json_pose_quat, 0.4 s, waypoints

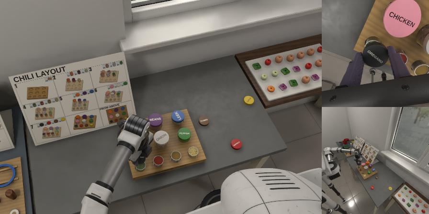R 566 132 104, 1 -1 -100, 61 -79 1, 43. Base. Camera 109 241 1165, 50 -20 -84, -33 -94 3
{"arm": {"position": [0.566, 0.132, 0.104], "rotation": [0.004, 0.947, 0.320, 0.003], "gripper": 0.043}, "base": [0.000, 0.000, 0.000]}

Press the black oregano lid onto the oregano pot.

{"arm": {"position": [0.564, 0.137, 0.091], "rotation": [-0.002, 0.947, 0.321, 0.003], "gripper": 0.032}}
